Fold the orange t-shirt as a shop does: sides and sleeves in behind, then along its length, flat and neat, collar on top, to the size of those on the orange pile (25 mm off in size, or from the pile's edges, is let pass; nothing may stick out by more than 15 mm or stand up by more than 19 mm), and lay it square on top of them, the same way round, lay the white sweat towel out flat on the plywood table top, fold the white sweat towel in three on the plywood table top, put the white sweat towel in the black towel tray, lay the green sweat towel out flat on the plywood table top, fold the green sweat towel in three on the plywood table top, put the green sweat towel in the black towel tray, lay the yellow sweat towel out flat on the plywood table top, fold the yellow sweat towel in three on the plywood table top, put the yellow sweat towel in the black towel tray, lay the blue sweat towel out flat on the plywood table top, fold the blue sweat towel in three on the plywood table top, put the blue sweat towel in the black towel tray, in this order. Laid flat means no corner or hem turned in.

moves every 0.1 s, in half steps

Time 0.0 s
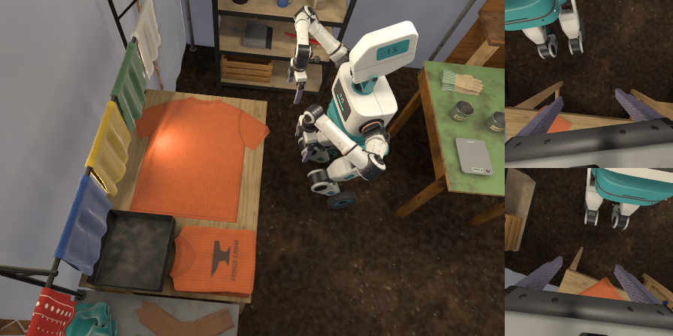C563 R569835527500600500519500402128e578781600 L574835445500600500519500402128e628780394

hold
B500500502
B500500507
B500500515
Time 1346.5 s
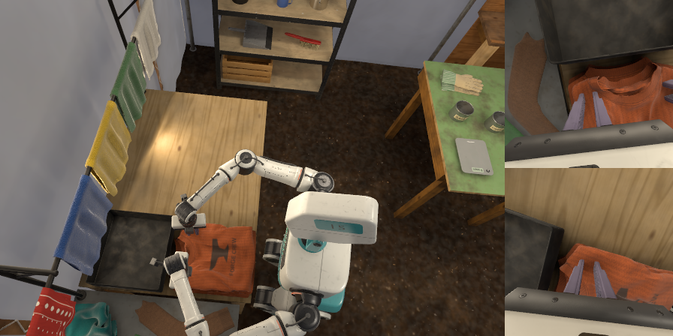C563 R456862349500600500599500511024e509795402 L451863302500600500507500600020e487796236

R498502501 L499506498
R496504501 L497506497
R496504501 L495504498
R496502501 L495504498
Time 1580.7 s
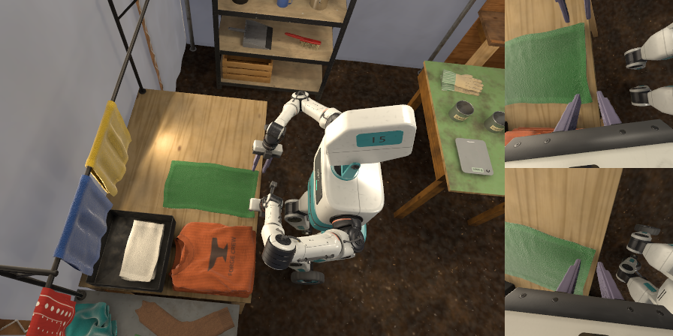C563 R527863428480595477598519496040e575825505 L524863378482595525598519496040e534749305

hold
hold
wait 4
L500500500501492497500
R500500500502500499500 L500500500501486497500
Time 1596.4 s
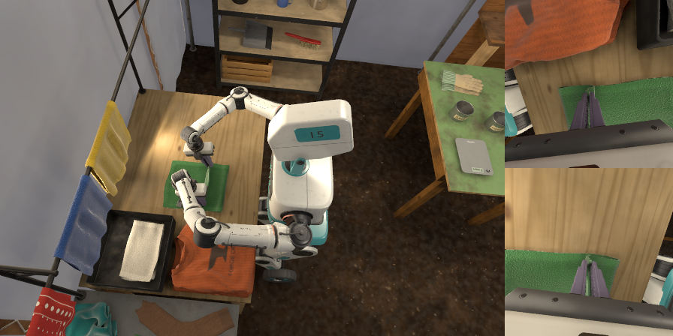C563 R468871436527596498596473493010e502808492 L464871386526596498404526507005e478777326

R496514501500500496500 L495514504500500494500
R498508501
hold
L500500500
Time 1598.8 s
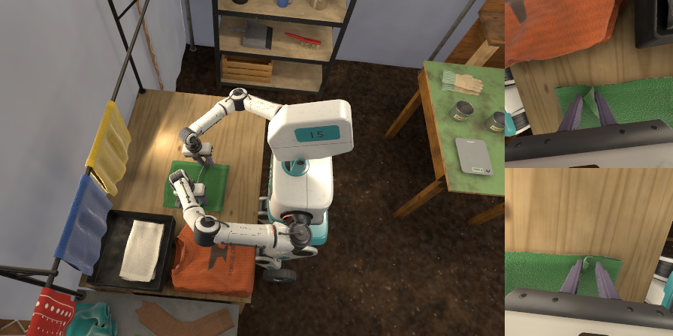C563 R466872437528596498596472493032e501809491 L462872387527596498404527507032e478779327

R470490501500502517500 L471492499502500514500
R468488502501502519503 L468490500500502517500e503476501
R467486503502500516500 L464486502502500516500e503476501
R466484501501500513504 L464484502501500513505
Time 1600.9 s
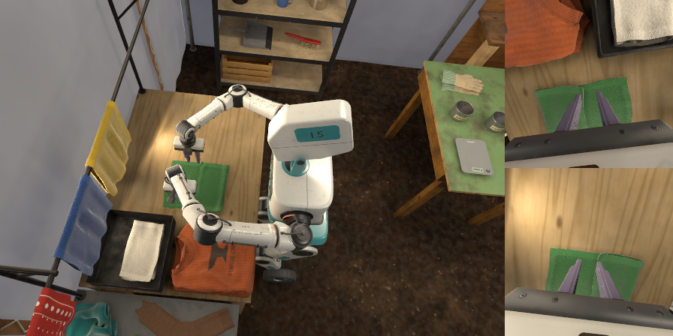C563 R449862438503600500600497492036e499803491 L445862387504600500400504508037e479770326

R492500501 L489500500501500502500
R479500502501500502500 L479500502
R470500501 L473502502503500501500
R470502499501500502500 L471502503503500503500e497506510
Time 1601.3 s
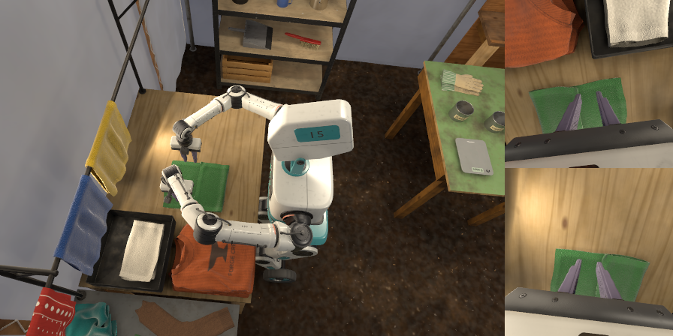C563 R444862438503600500600497492036e498802489 L440862387503600501400503508037e479772327

R468502500 L468504502503500503500e499506509
R466502501500500504500 L467504503503500503500e498510512
R464504502 L466506501503500503500
R465506503501498504500 L466504501503500503500
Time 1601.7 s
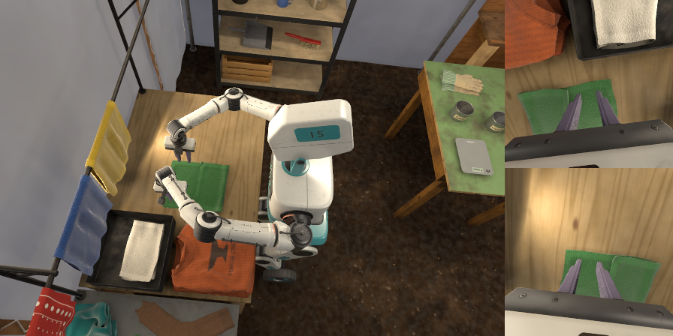C563 R437863438501600500600499492036e495802485 L433863388501600504400501508037e478774329

R464508502 L466506501503500503500
R464508502501500504500 L465508503506500504500
R466508501 L465510503505500502500
R466512501500500500500 L466512501504500500500
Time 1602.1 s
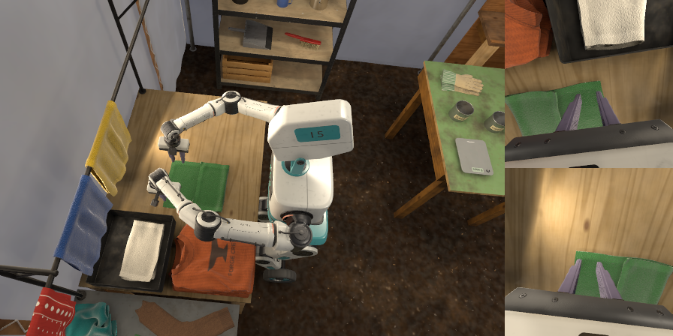C563 R430864438499600501600501493036e493801480 L426864388499600507400499508037e478778332

R468518502499500496500 L468518500503500497500
R470522501499500496500 L468522502502500495500
R477524501500500496500 L475526502502500495500
R483526500500500496500 L483526500503500497500
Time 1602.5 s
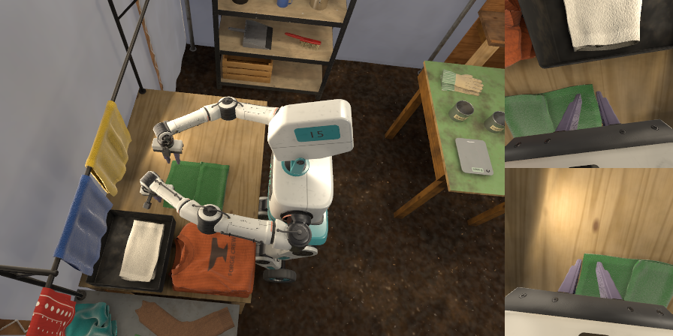C563 R424869439503600500600497493036e489801472 L420869388503600509400503508037e478787340

R491528499500500496500 L489526500501500497500
R496528501 L494526500500500496500
R498524501499500498500 L498524501
R500520500 L500520500
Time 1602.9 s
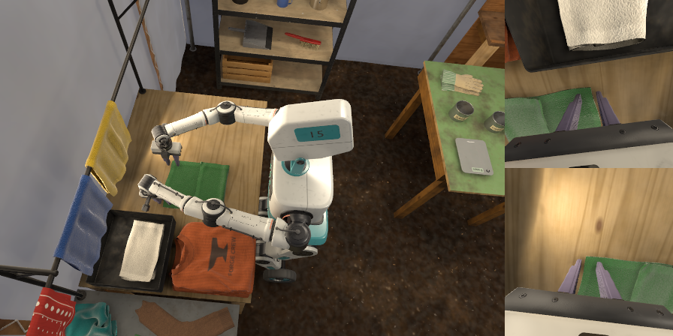C563 R422875439506600500600494493036e488803467 L419875388506599510400506508037e481795349

R499512498 Le513518532
R500504500 L498504501e510516530
Le509514529
L502504499499498498500
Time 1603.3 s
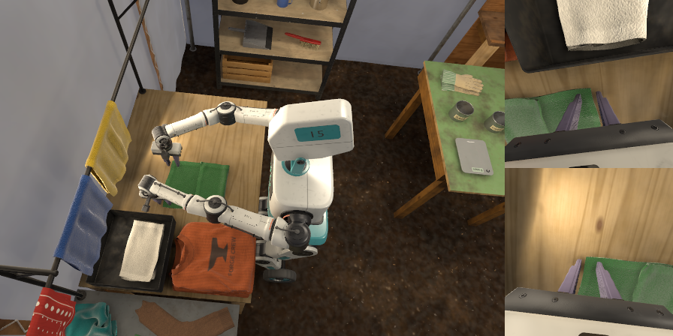C563 R422876439506600500600494493036e488803467 L419876388506599510400506508037e483797353

hold
hold
R500502500500500500496 L500502500500500500497e503502507
hold
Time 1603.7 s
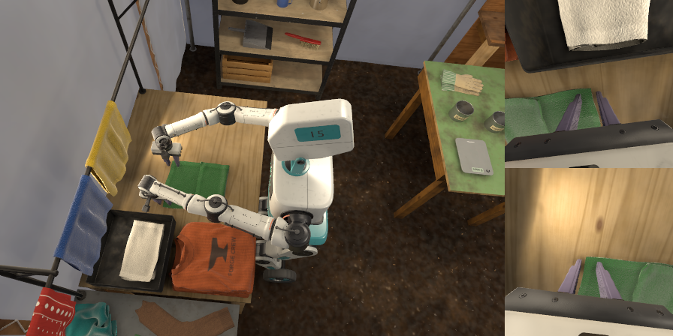C563 R423876439506600500600494493036e488803467 L419876388507599510400506507037e483797354

hold
hold
R500504500500500500497 L498504501498500501497
Le493496481
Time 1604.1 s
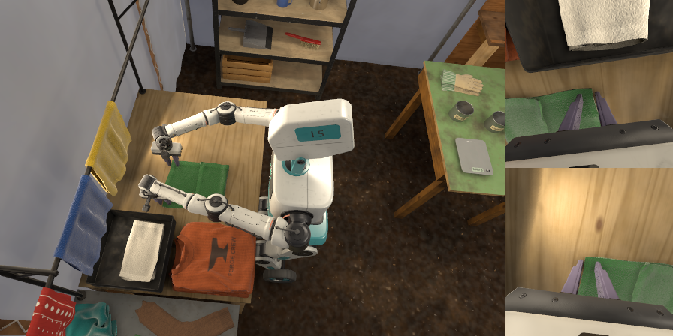C563 R423876439506600500600494493029e488803467 L419876388506599510400506507031e484797355

R503504501500500500497 L500504500500500500497
R504504500 L504504499
R504504500500500500497 L504504499500500500497e489494463
R504504500 L504504499
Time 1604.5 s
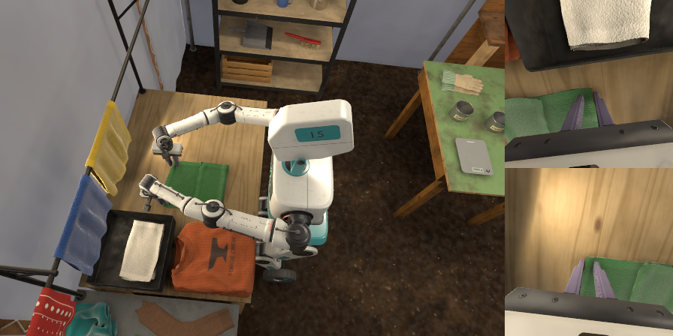C563 R423876439506600500600494493023e489804468 L420876388506599510400506507025e481796348

R504506500500500500497 L504506499500500500497
R504506500
R504506500500502500497 L504506500500500500497
R506506500 L504506500
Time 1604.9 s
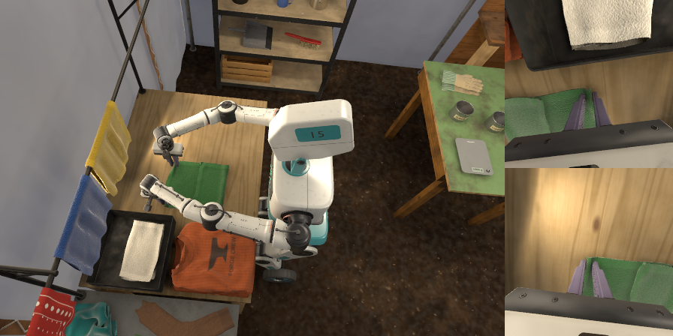C563 R424876438505600500600495492017e489804469 L420876388506599509400506508019e480795346

R504506500499500498497 L504506500502500499497
R504506500 L506506500
R504508500500500500497 L504508499500500500497
R506508500 L506508500
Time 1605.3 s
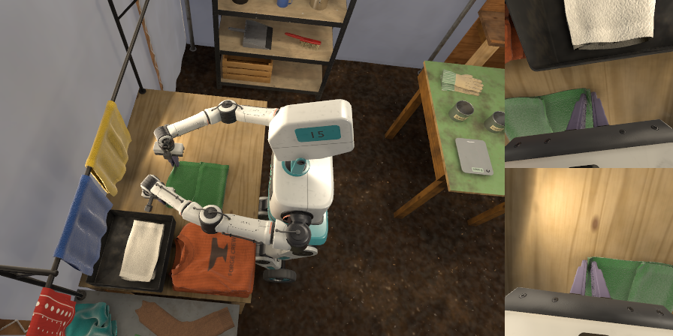C563 R425876438505600499600495492011e489804470 L421876388506599510400505508013e479795343

R504508500500500500497 L504508499500500500497
R504508500 L504508499
R503508501501500497497 L502508499500500500497
hold
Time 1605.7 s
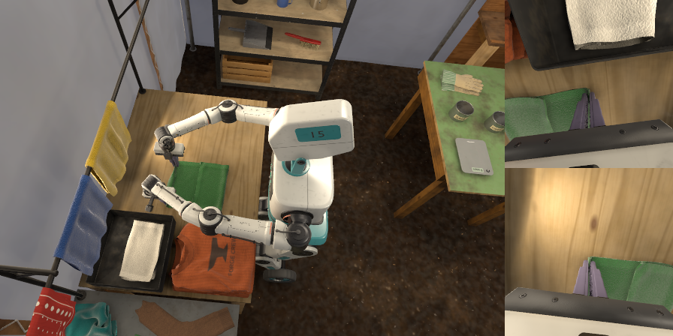C563 R426876438506600500600494492004e489804470 L422876388506599510400505508005e479794341

R501508502500500500500
hold
L500508500499500498497
R501508502499500498506
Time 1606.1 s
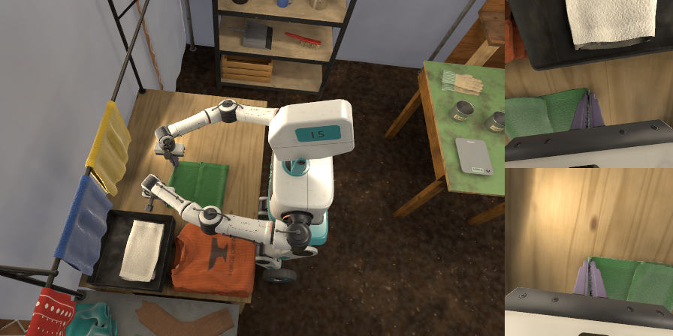C563 R426876438505600500600495493004e490805471 L422876388507599510400506508004e479795342

hold
hold
R501508502502500499500
L499508498500500500506
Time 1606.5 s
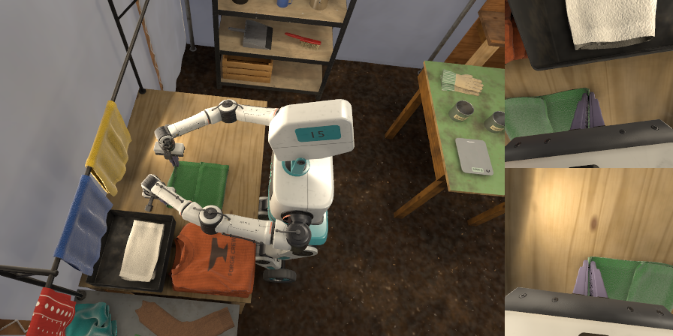C563 R426876438506600500600494493005e490804470 L422876388507599509400506508004e479795342

hold
hold
R501498502500500500500 L500500500501498502500
R503490503501500502500 L502490499500498504506
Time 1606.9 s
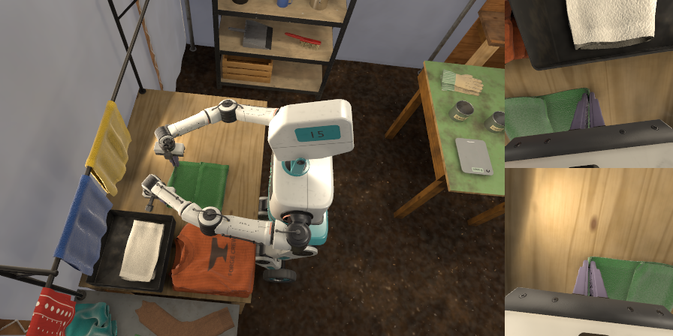C563 R426875438505600500600495493005e490804471 L422875388506599510400505507005e479794341

R505480502500500504500 L506482498500500504500
R506474500500500506506 L508476499500500504500
R506474500500500506500 L508474499500498504500
R507474501 L508474499500498504500
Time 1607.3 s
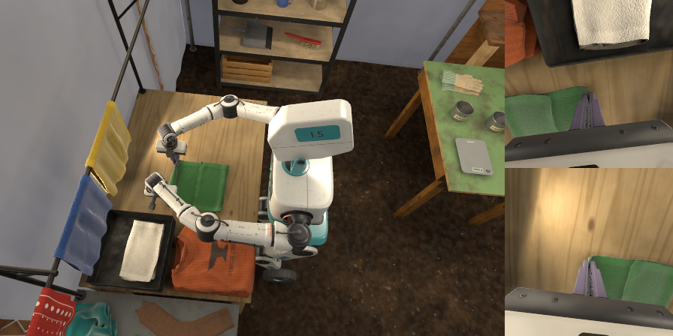C563 R427870438501600500600499493005e491803476 L423870388502600509400501507005e478790334

R509474501501500502500 L510474498500500504500
R512472497500500504500 L513472499499500503500
R514470498 L514470498497500503500
R518470501501500502500 L519470499
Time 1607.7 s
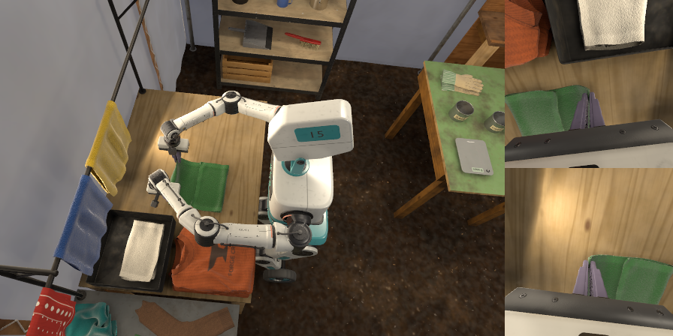C563 R430864438499600500600501492005e493801480 L426864388499600508400498507005e477785328

R522470500501500502500 L521470498499500503500
R525470497 L523470497499500503500
R527470498499500503500 L525472498497500503500
R529474497 L528474500497500503500
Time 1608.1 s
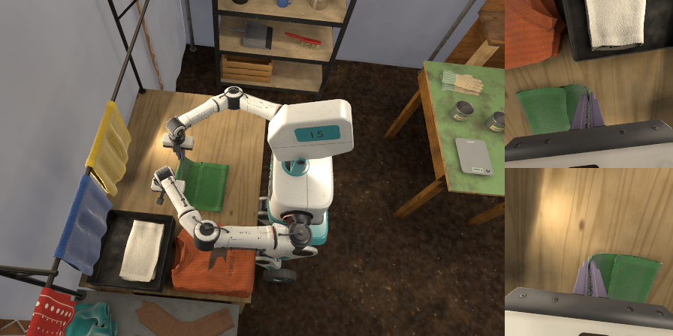C563 R435858438497600500600503492005e495799485 L431858387496600507400496507005e478779323

R530478499501500502500 L532476498497500503500e504468483
R532480498501500504500 L532478498e504472483
R533480497 L533482497498500501500
R538482498 L537482496496500501500
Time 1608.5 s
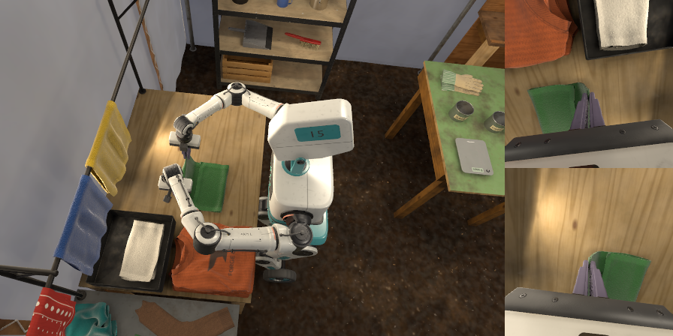C563 R443853437494600501600506492005e498798490 L439853387494600505400494507005e478774319

R542484496501500502500 L540484497495500504500
R544484497 L542484498
R544488497499500503500 L544488497496500501500
R542492496 L542492496496500501500
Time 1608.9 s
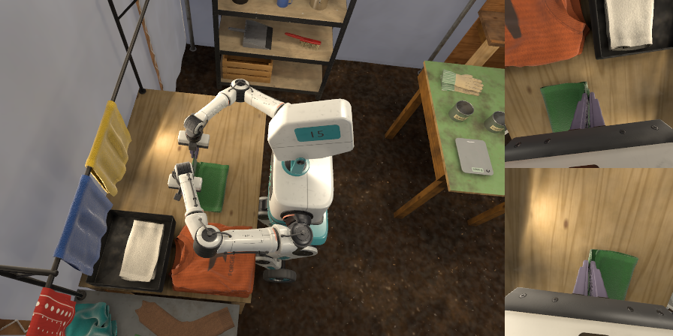C563 R452850437492600501599508492005e501798495 L448850386492600502401492507005e480770316

R542498496 L542498496496500501500e506480493
R540504497501500502500 L540504497499500503500
R540510499 L540510499
R540514497501500502500 L540514497
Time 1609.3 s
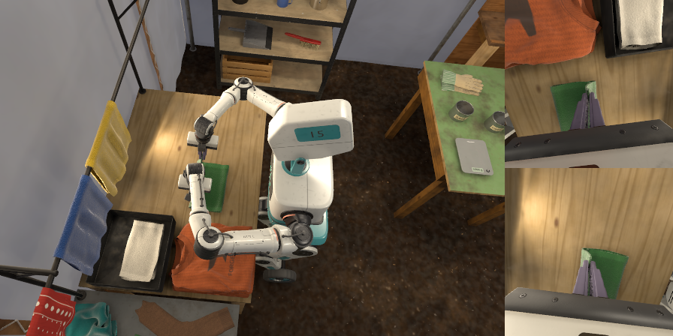C563 R461851436490600501599510492005e505799498 L457851386490600501401490507005e481767314

R540518497 L537518496499500503500
R538522498501500502500 L536522498
R535522497 L534522499501500502500
R533522497499500503500 L532524498501500502500
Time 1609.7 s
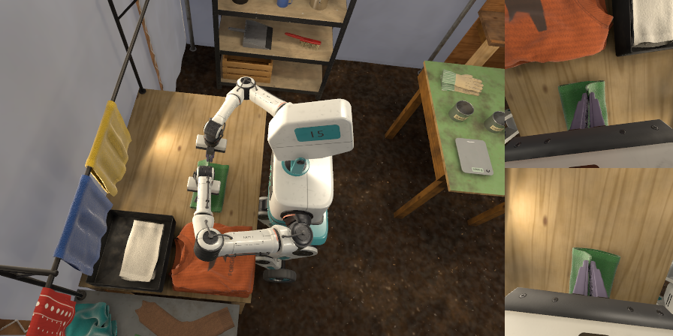C563 R469855436489599501599511492005e508801501 L464855385488599501401488507005e481768313

R529522497 L529524497
R527524498 L527524498
R525526498 L523524499501500502500
R523526499501500502500 L521526498
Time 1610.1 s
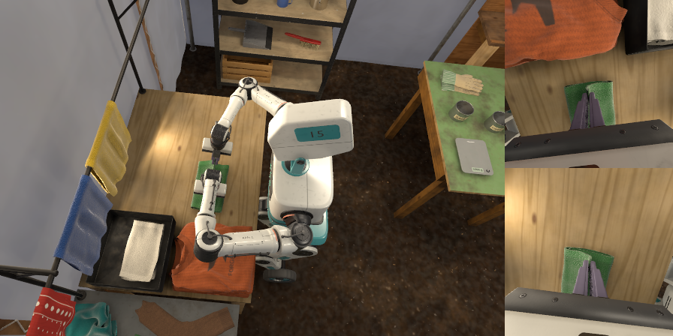C563 R475861435488599501599512492005e511804503 L470861385487599501401487507005e480769313

R521526498 L521526498e499502507
R519526499 L519526499499500503500e497504510
R517526500 L515526500e497508508
R514524498499500503500 L515526500
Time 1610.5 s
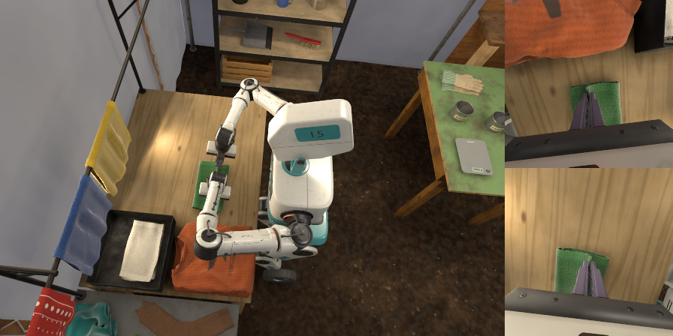C563 R479866435487599501599513492005e513806504 L474867385486599501401486507005e480771314

R514524498 L513522499
R513522499 L510522498
R511520500 L508522499
R509518501 L509518501
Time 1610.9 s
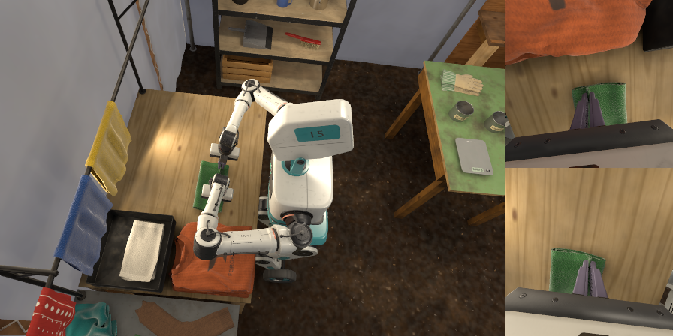C563 R481871435486599501599514492005e515809505 L476871384486599501401486507005e479774315

R504512500 L507510501
hold
hold
hold
R500496500500500500527 L500498500500500500527
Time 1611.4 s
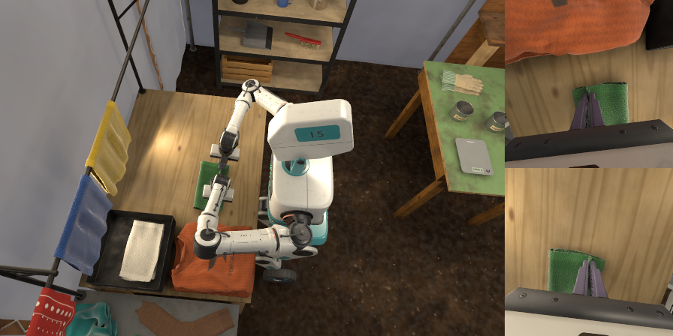C563 R482872435486599501599514492005e516809505 L477872385486599501401486507005e479774316

R500494500 L500496500
L500496500
hold
hold
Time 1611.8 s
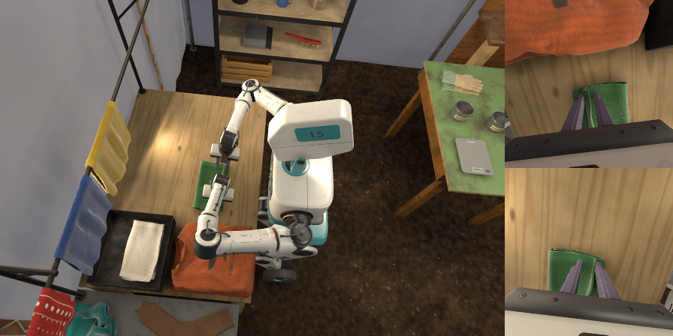C563 R482871435486599501599514492032e516809505 L477872385486599501401486507032e479774316

hold
hold
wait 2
R506494500501500497503 L506494500501500497500
R512488502500498496505 L511488500500500496505
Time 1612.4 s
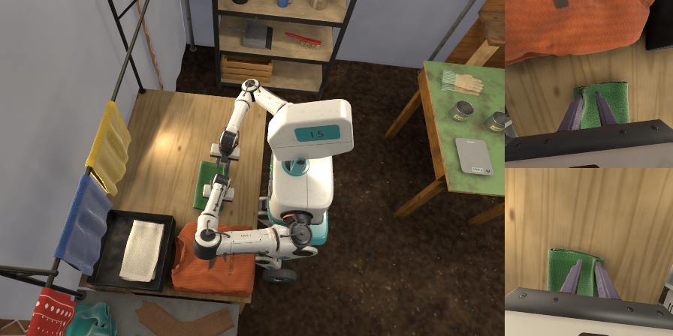C563 R483870435488599501599512492032e515809505 L478871385487599501401487507032e479774315

R513482501500498494500 L513482499500500494500
R512480502499500492508 L515478500499500492508
R512478502501500491500 L514476503499500492500
R510476503e494482500 L510474504500500494510
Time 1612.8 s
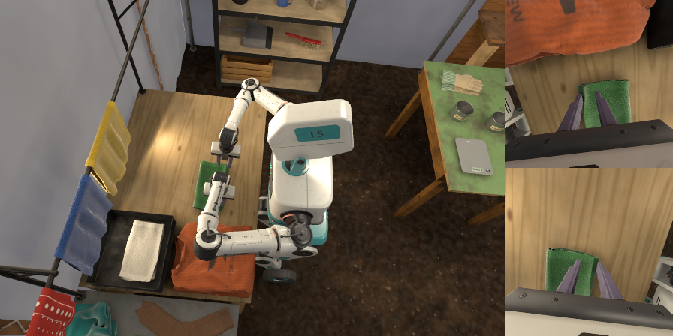C563 R485866435493600501599507493040e515807505 L480866385492600501401492507032e479772314

R507474501500500496500 L507474508500500494500
R506474504500500494504 L506476509500500496512
R503478503 L504480509499500496500
R501482502499500496500 L503482507499500496500
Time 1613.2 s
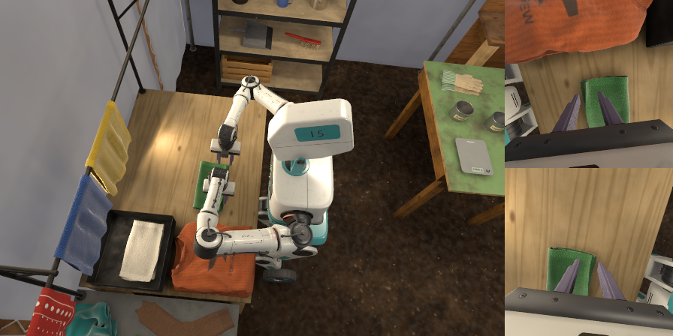C563 R486861436496600501600504493044e514804505 L482861387496600500400496507044e480770315

R501490502 L502488506
hold
hold
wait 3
B495500505
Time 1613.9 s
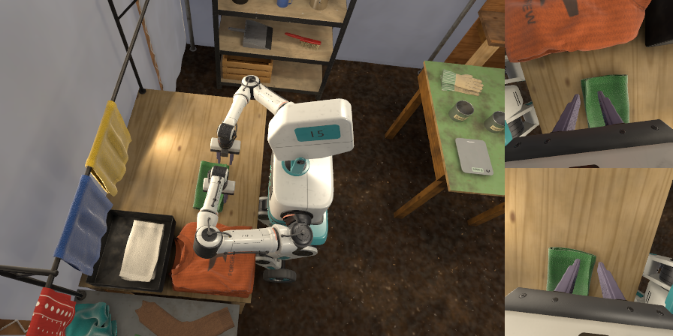C563 R486860436497600500600503493044e514803506 L482860387496600500400496507044e480770316

B485500518
L502500499 B474499532
R503498497 B471499536
B478500526
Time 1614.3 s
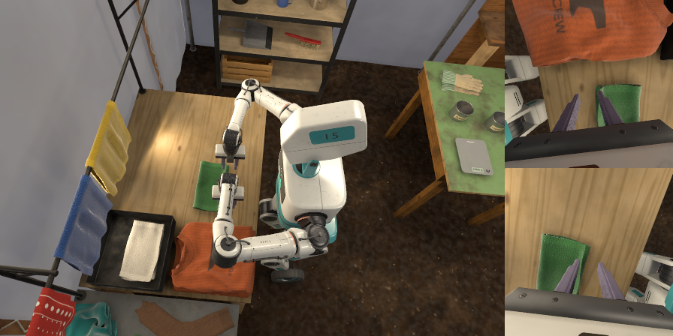C563 R493860428497600500600503502044e514803501 L493860379496600500400496499044e494770309

hold
hold
R497502503
hold
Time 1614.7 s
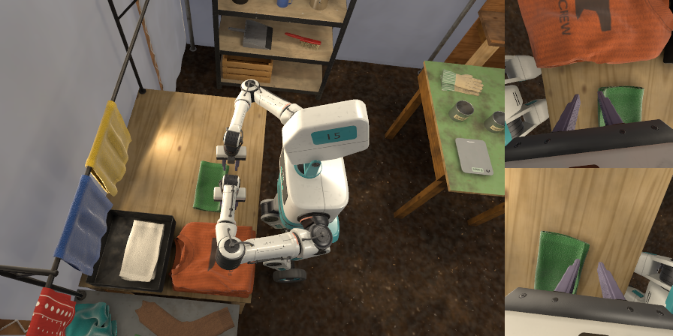C563 R493860428497600500600503502044e514803500 L493860379496600500400496498044e498770307

R502498499
hold
hold
hold
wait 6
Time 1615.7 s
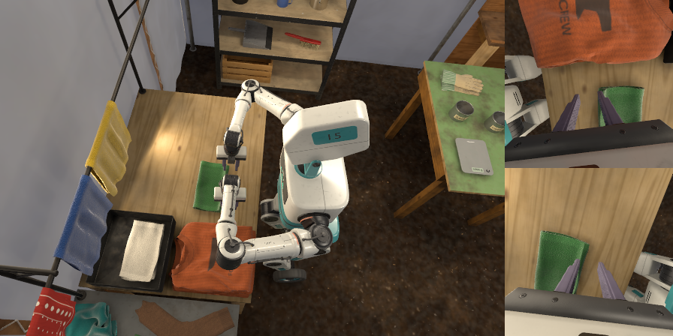C563 R493860427497600500600503502044e514803500 L493860379496600500400496498044e498770307

R495504504501502502500 L492504507501502502500
R491506506500504504500 L484506515500504504500
R489510509500504506500 L481510518500504506500
R489514509500504506503 L480512521500504506503
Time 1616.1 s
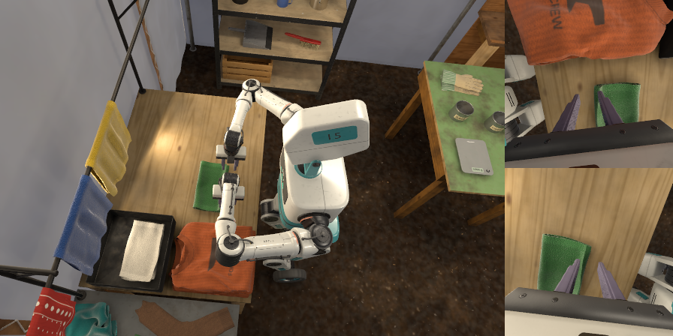C563 R491862429493600501600507500044e515804500 L490862382493600500400493500044e497770310

R489516509499506507500 L479516522500506506500
R487518510499506509500 L478518520499506509500
R489522509500506511500 L481522518500506511500
R490524508501506508500 L483524516502506510500
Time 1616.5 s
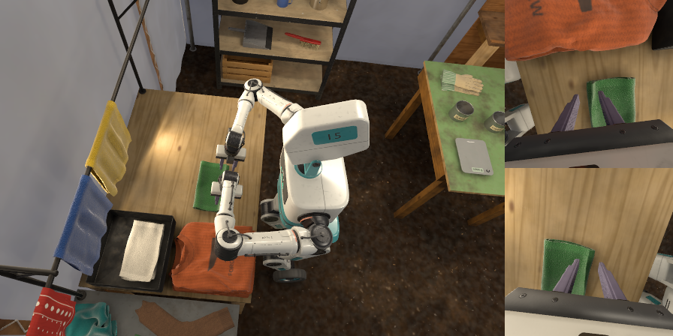C563 R489866431487599501599513496047e518805502 L486866386487599501401487505047e496773315

R490526508500506506500 L486526512501506508500
R491526506500504506500 L489526509500504506500
R493528505500502504500 L491526506
R494526502 L494526502
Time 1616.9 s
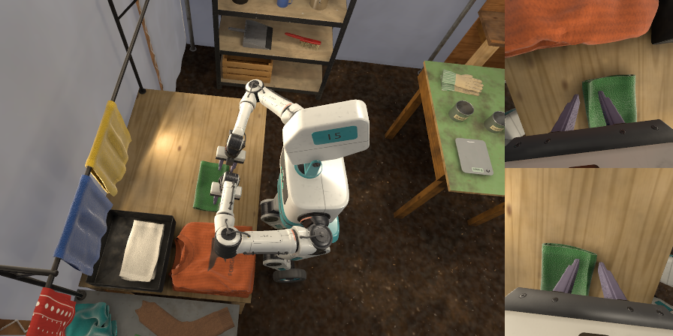C563 R487872432483599501598517493047e520807503 L483872388483599501402483507047e495776317

R498524501 L496524501
R500520500 L498518501
L500510500
R500504500
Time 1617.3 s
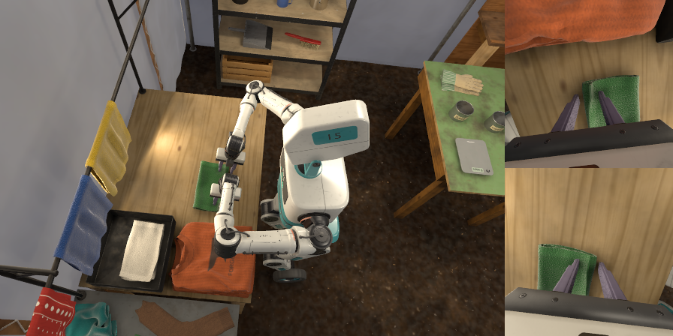C563 R487875432483599501598517493047e520809503 L483875388483599501402483507047e495778318

hold
L500502500
R500502500500500500496 L500502500500500500495
R500502500499502498500 L500504500
hold
R497504499500500500496 L496504500
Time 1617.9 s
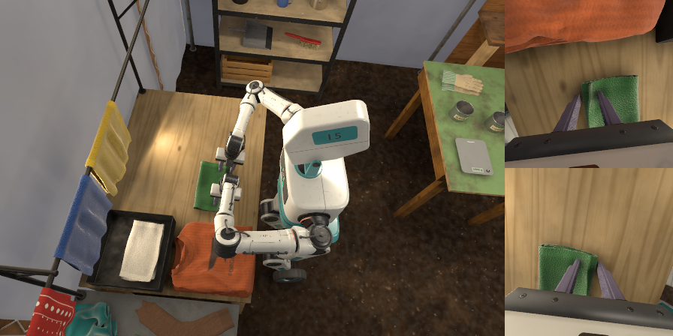C563 R487875432483599501598517492043e521809503 L483875388482598501402482507042e495778318

R496504500501500504500 L496504500501500502496
R494502500501500504496 L494504500500500504500e500492506
R492502501501500504500 L491504499500500504496
R492502501500500506496 L489504500500500506500
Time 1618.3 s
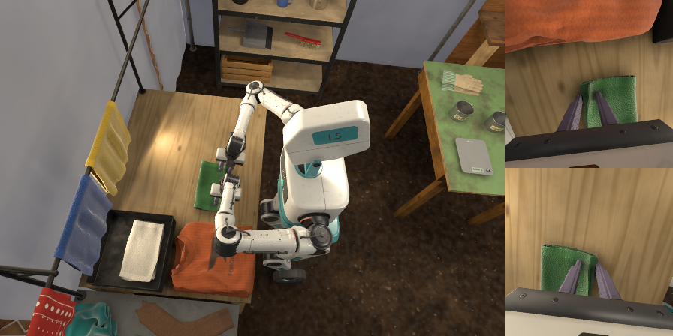C563 R486875432480598502598520492035e520809503 L482875388480598501402480507034e495777319

R491502499501500508500 L491504499501500508496
R492502501501500508496 L491504499501500508500
R492502501499500509500e509510501 L492504501501500508496
R494502500499500509496e513520501 L489504500500500511500
